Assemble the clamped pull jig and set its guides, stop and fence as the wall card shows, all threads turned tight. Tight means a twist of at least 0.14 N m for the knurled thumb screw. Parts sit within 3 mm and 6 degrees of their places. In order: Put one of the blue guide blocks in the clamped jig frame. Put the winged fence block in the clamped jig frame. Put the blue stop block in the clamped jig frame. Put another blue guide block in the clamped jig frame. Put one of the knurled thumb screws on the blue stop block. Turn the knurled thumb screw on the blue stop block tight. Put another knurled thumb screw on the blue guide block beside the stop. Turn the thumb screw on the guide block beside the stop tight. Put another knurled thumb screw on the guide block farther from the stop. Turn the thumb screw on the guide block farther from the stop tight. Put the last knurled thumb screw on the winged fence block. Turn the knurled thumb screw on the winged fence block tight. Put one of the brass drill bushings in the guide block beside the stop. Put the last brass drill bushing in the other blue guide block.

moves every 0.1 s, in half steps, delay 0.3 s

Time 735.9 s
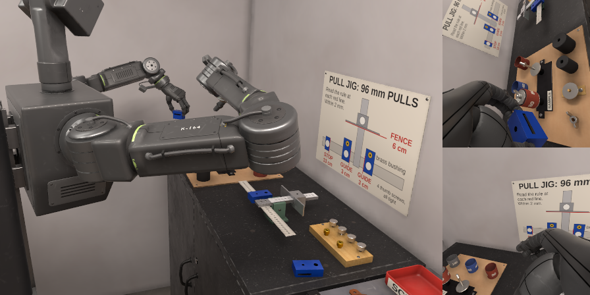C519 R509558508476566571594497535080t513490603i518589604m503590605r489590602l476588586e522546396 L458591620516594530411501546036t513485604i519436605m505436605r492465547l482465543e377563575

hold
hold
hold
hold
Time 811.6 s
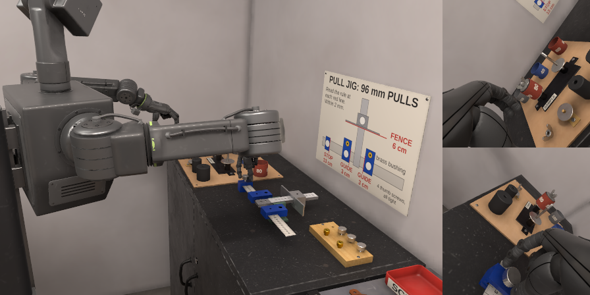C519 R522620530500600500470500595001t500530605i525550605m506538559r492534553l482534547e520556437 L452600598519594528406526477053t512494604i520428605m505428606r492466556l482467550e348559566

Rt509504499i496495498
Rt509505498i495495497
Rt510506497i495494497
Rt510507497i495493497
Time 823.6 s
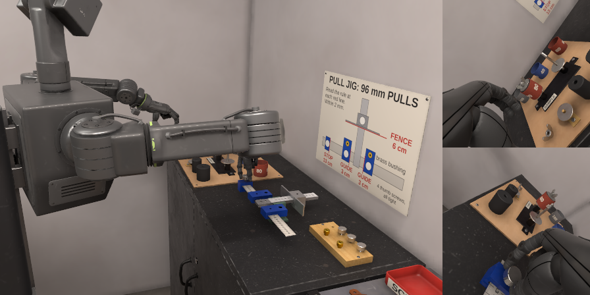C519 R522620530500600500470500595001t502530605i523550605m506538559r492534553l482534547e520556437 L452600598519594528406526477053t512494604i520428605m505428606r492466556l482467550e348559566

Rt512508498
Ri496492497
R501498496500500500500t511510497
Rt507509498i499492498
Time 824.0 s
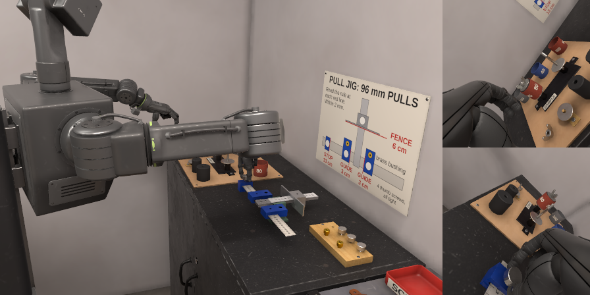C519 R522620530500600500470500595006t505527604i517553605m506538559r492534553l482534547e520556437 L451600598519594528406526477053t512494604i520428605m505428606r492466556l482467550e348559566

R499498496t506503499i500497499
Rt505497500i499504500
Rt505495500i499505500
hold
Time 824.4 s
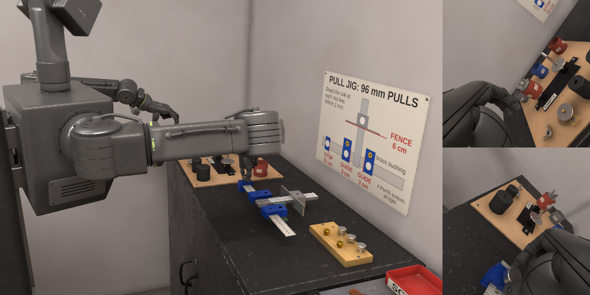C519 R522620530500600500469500595008t509525605i513554605m506538559r492534553l482534547e520557437 L452600598519594528406526477053t512494604i520428605m505428606r492466556l482467550e348559566

R500498498t500497500i499502500
Ri500501500
hold
hold
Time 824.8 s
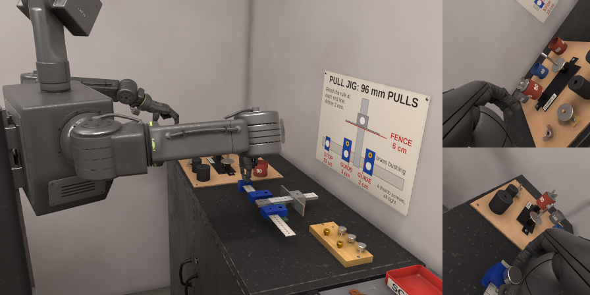C519 R522620530500600500470500595015t514521605i512559605m506538559r492534553l482534547e520556437 L452600598519594528406526477053t512494604i520428605m505428606r492466556l482467550e348559566

Ri500499500m500500502r500500502l500500501
hold
R499498496500498500500t499498500i500501500l500499503
R499498496500486500500t499497500i500502500m499500501
R499496496500472500500e496514515
R498498498500472500500
R498498498i500501500m500499501
hold
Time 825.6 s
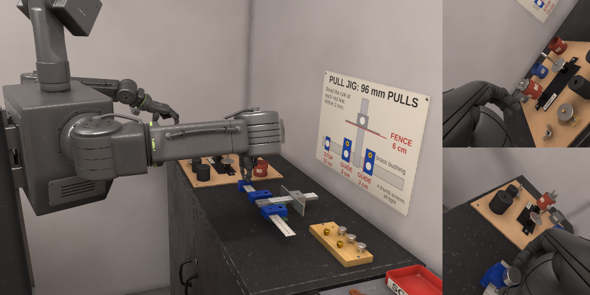C519 R522620530500600500468500595018t513519605i513560606m505538561r492534555l482533550e520557437 L452600598519594528406526477053t512494604i520428605m505428606r492466556l482467550e348559566

Rt500502500i500499500m500499501
Rt501507499i501493499l501500499
Rt500502500i500498500l501500500
Rt500505500i500495500
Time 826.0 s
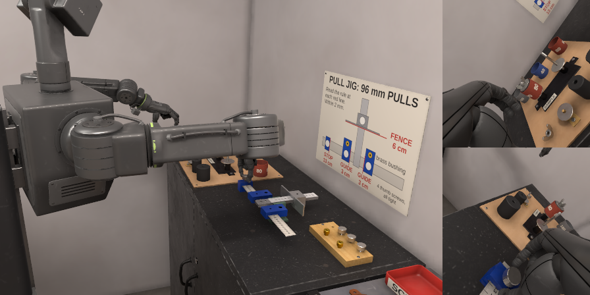C519 R522620530500600500457500590019t512517605i513561606m505537561r492534555l482533550e520558439 L452600598519594528406526477053t512494604i520428605m505428606r492466556l482467550e348559566

Ri500496500
Rt500504500i500495500
Rt500504500i500495500
Rt500506498i500494498
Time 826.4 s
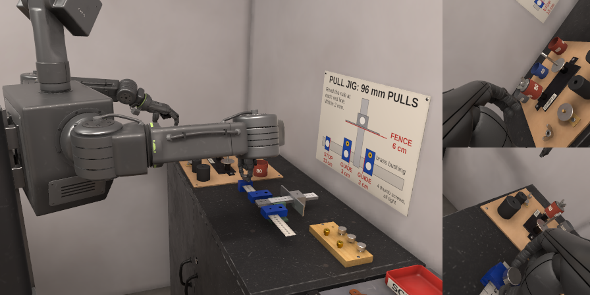C519 R522620530500600500457500590013t513521604i513558605m505536562r492534555l482533550e520558439 L452600598519594528406526477053t512494604i520428605m505428606r492466556l482467550e348559566

Rt502518494i503482493m500500498r500500498l500500498
Rt503528487i505472486m500500497
Rt503530486i505471485r500500497l500500498
Rt504530486i505471485m500500497l500500498
Rr500500498
Rm500500497r499500498l500500498
Rr499500498
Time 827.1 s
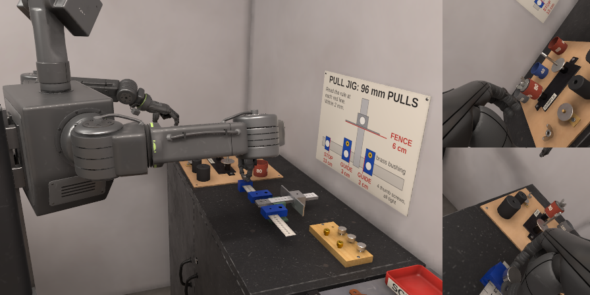C519 R522620530500600500457500590006t513526604i514553605m505536559r492534553l482533548e520558439 L452600598519594528406526477053t512494604i520428605m505428606r492466556l482467550e348559566

hold
Rm500500498r500500498l500501498
R499498496502506500500
R499496496502518500500
R499496496502534500500m500501498r500501498l500501498
R500498498500550500500
R500498498500558500500
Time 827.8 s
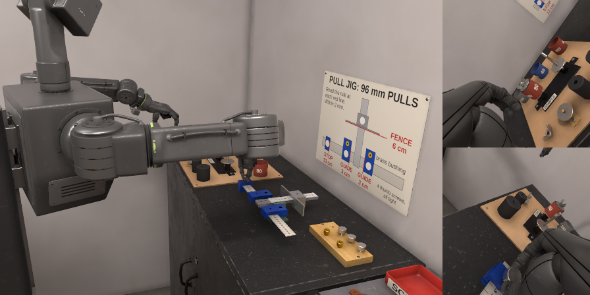C519 R522620530500600500457500590006t513526604i513553605m505537555r491534550l482534545e520558439 L452600598519594528406526477053t512494604i520428605m505428606r492466556l482467550e348559566

R502498498500562500500
R502498498500564500500r500501500e484426515
R501496496500564500500e481432521
R501496496502566500500e483450521
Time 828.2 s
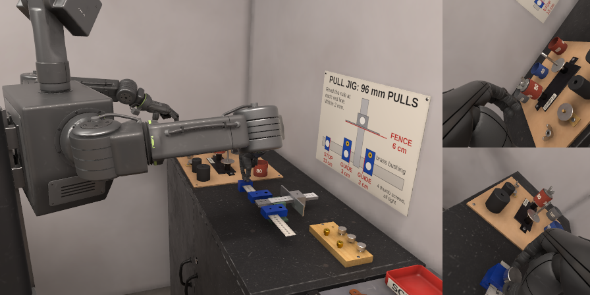C519 R522620530500600500479500598006t510526604i513553605m505538553r492535547l481535543e520553437 L451600597519594528406526477053t512494604i520428605m505428606r492466556l482467550e348559566

R501498496500566500500t510529486e490478514
R501498496502566500500e499506506
R501496496502566500500
R501496496502566498500
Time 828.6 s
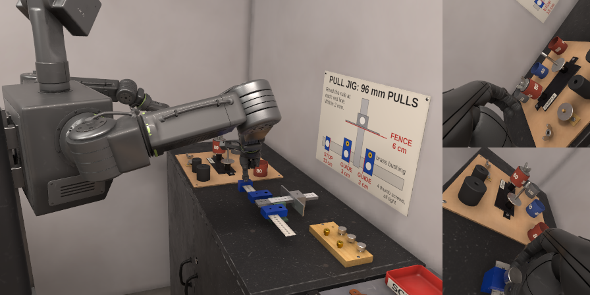C519 R522620530500600499513501599006t508526604i514553605m505538553r492536547l481535543e518542440 L451600598519594528406526477053t512494604i520428605m505428606r492466556l482467550e348559566

R503496495500566498500
R503496495500566498500t512529486
R503498495500568500500
R503498493500566500500
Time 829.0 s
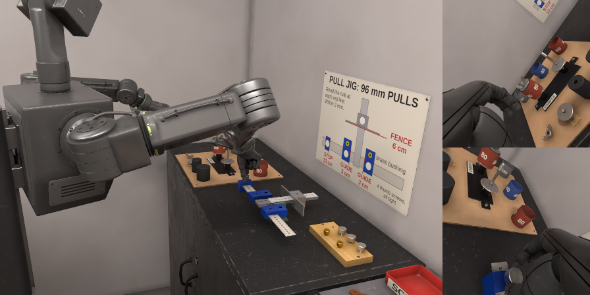C519 R522620530499600500542500591006t508526603i514553605m505538553r492536547l481535543e517543441 L452600598519594528406526477053t512494604i520428605m505428606r492466556l482467550e348559566

R503498493500562500500e487516534
R503498493500556498500e490524528
R503498491498548498500t513529486i504472486
R503498491498538498500
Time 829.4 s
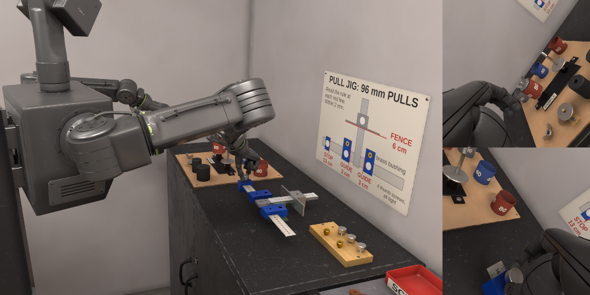C519 R522620530500600500571500570006t509526603i514553605m505538553r492536547l481535543e516544445 L451600598519594528406526477053t512494604i520428605m505428606r492466556l482467550e348559566

R503498491498524500500
hold
Rt514530485
hold
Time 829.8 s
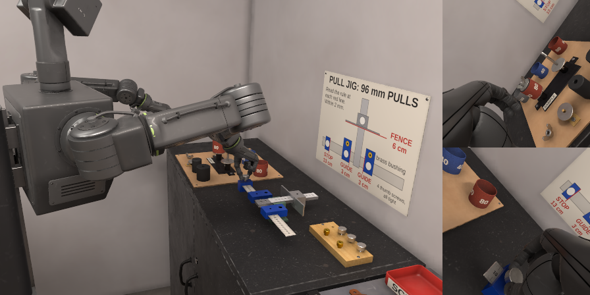C519 R522620531500600500589500545006t509526604i515552605m505538553r492536547l481535543e514547449 L451600598519594528406526477053t512494604i520428605m505428606r492466556l482467550e348559566

hold
R499498496500500500500
hold
hold
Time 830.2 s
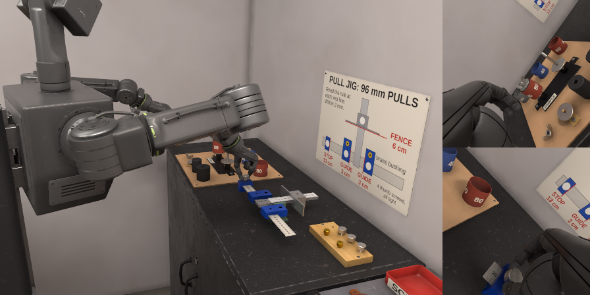C519 R522620530500600500591500541006t511526604i515552605m505538553r492536547l481535543e514547450 L452600598519594528406526477053t512494604i520428605m505428606r492466556l482467550e348559566

Rt502524488
Rt493507498i505474486
Rt493502501
Rt494503500
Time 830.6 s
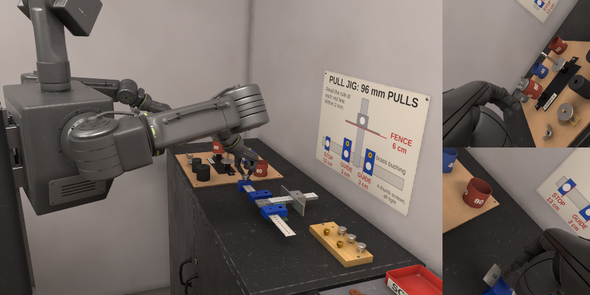C519 R523620531500600501591499541000t523547595i514548604m505538553r492536547l481535543e514547450 L452600598519594528406526477053t512494604i520428605m505428606r492466556l482467550e348559566

Rt496504499i506474486
Rt495500500i505477488m500500501l500500501
Rt495485506i501492497m500500503r500500503l501499503
Rt493471508i499509501m500499508r500497505l501498505
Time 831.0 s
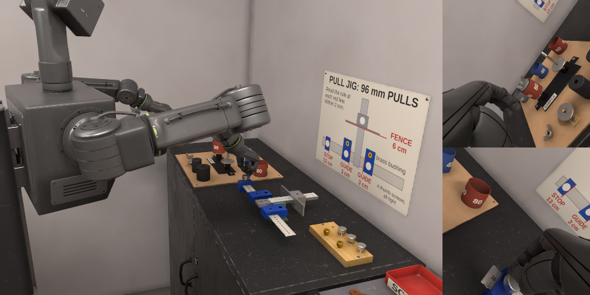C519 R523620531500600501591499541000t522551595i514547604m505537553r492536547l481535543e514547450 L452600598519594528406526477053t512494604i520428605m505428606r492466556l482467550e347559565

Rt492468508i498514501m500499505r500499504l501498505
Rt491467508i499514501
Rt488465507i499508501m500500502r500500502l500500503
Rt486469504i500502500
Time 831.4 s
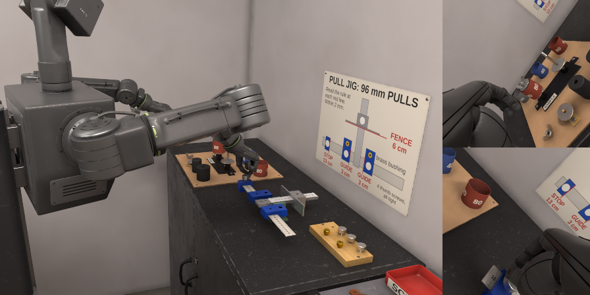C519 R523619531500600501591499541000t522544596i513552605m505536558r492534551l482533547e514547450 L452600598519594528406526477053t512494604i520428605m505428606r492466556l482467550e347559565

Rt495493501i500499500r500500502
Rt501506500m500500502r500500502
Rt503510500
Rt503507500i500499500
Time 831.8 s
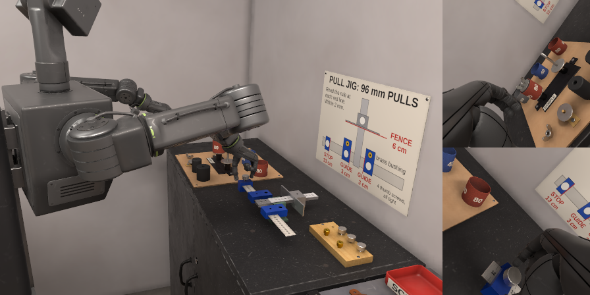C519 R522620530500600501591500540029t510508604i512563606m505536560r492534554l482533550e514547450 L451600597519594528406526477053t512494604i520428605m505428606r492466556l482467550e348559566

hold
hold
Rt500501500
hold
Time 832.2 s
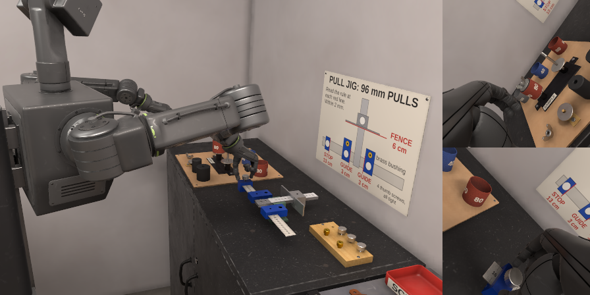C519 R522620530500600500591500541019t512516604i512562606m505536562r492534555l482533550e514547450 L451600598519594528406526477053t512494604i520428605m505428606r492466556l482467550e348559566

R498500498500502500500e506528497
Re511546490
Re514564486
R501492494t500498500i500502500e512552486
R503480491e508526489
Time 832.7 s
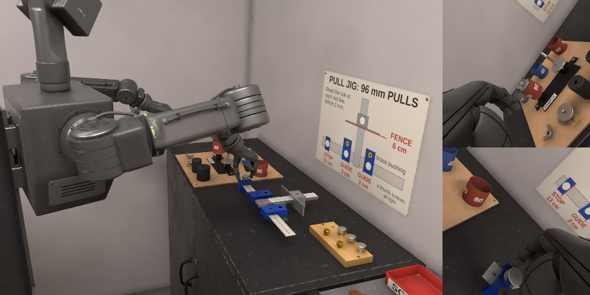C519 R522620530500600500591500541018t513518604i512562606m505536562r492534555l482533550e514548450 L452600598519594528406526477053t512494604i520428605m505428606r492466556l482467550e348559566

R506466489502498498500i500501500e506496489
R510458484503494495500
R522456470508486489500
R545462449515476480500
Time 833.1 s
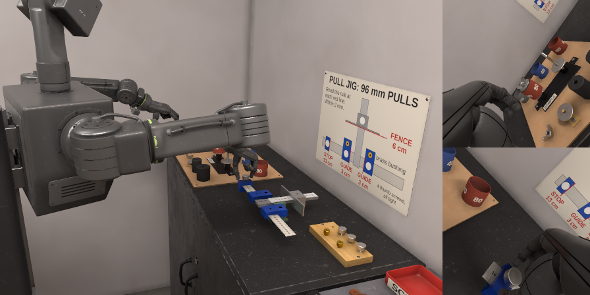C519 R522619530500600500592500540020t513517604i512563606m505536562r492534555l482533550e516556448 L452600598519594528406526477053t512494604i520428605m505428606r492466556l482467550e348559566

R568470425522466468500
R585484406523460462500e537498359
R594494397521456462500e529506344
R595502395515456465500e516508350
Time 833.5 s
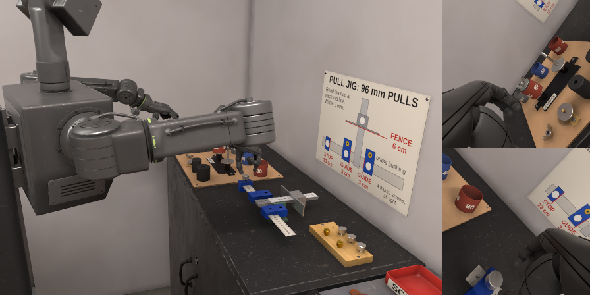C519 R525613527505600504589494545021t513516604i512563606m505536562r492534555l482533550e519552441 L451600598519594528406526477053t512494604i520428605m505428606r492466556l482467550e348558566

R597508394508458471500e505512358
R600512396501460478500e495504373
R602516398492460487500
R604520397485460496500
